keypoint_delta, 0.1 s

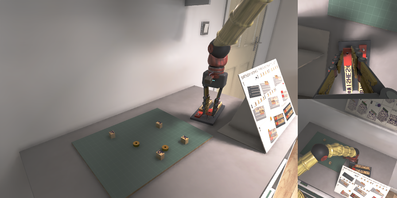R 280 380 733, 0 100 0, -82 0 57, 24. Base. Camera 445, 0 40 91, 100 1 0

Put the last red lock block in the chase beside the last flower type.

R499506500496500502506500496 B500500500
